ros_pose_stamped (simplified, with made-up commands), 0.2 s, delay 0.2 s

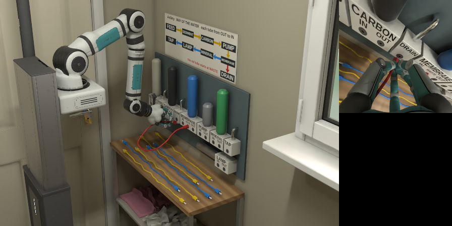R 588 67 1002, 86 1 -51, -15 -95 -27, 3, tips 0 -6 143, 5 2 141, -1 9 144, -11 8 147, -9 -10 146. Base. Camera -578 -1834 1956, 48 79 -38, 85 -52 -1
pose: {position: {x: 0.5882, y: 0.0666, z: 1.0022}, orientation: {x: -0.859, y: 0.133, z: -0.488, w: 0.081}}
gripper: {position: 0.0034}
thumb: {thumb_x: 0.0000, thumb_y: -0.0057, thumb_z: 0.1433}
index: {index_x: 0.0051, index_y: 0.0024, index_z: 0.1415}
middle: {middle_x: -0.0012, middle_y: 0.0094, middle_z: 0.1440}
ring: {ring_x: -0.0112, ring_y: 0.0082, ring_z: 0.1471}
little: {little_x: -0.0088, little_y: -0.0098, little_z: 0.1459}
base: {forward: 0.0000, left: 0.0000, turn_left: 0.000}

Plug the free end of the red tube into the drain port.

pose: {position: {x: 0.5929, y: 0.0666, z: 1.0018}, orientation: {x: -0.864, y: 0.133, z: -0.479, w: 0.078}}
gripper: {position: 0.0259}
thumb: {thumb_x: 0.0000, thumb_y: 0.0154, thumb_z: 0.1273}
index: {index_x: -0.0219, index_y: 0.0074, index_z: 0.1174}
middle: {middle_x: -0.0152, middle_y: -0.0206, middle_z: 0.1150}
ring: {ring_x: 0.0148, ring_y: -0.0209, ring_z: 0.1141}
little: {little_x: 0.0232, little_y: 0.0101, little_z: 0.1148}
base: {forward: -0.0001, left: 0.0000, turn_left: 0.000}
